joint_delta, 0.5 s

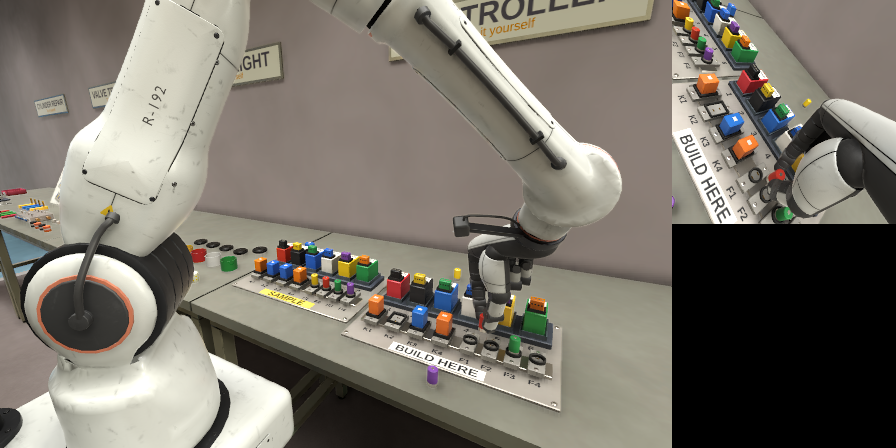R joints 51 21 111 34 61 -128, 483 -299 827, 2 2 -100, 89 46 3, 3, tips 22 47 176, 23 79 178, 9 64 89, -14 61 80, -31 59 72. Torso joints 421. Base. Camera -85 -353 1150, 82 51 -28, 52 -85 -4

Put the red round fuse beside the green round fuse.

R516520490498500475497t502515496i503484494m500500500r499500500l501499501 B500500500
